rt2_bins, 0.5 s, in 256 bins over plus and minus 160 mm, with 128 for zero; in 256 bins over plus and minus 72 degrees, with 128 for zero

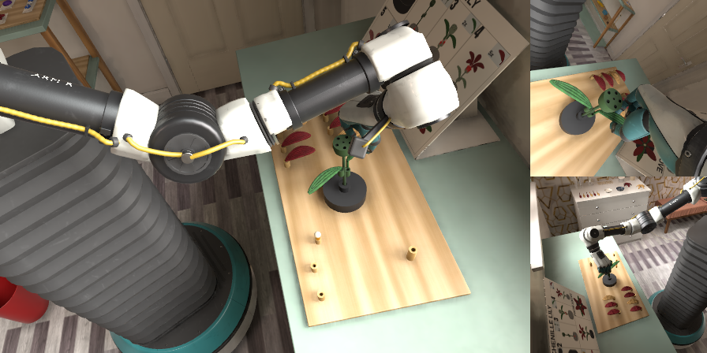R 520 -379 145, 12 2 -99, -6 100 2, 7, tips 15 31 124, 15 62 125, 6 44 71, -10 41 63, -21 40 57. Base. Camera 183 -711 712, 22 55 -80, 81 -56 -16

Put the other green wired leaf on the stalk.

0 128 128 116 128 128 128 255 128 128 128 128 128 128 128 128 128 128 128 128 128 128 128 128 128 128
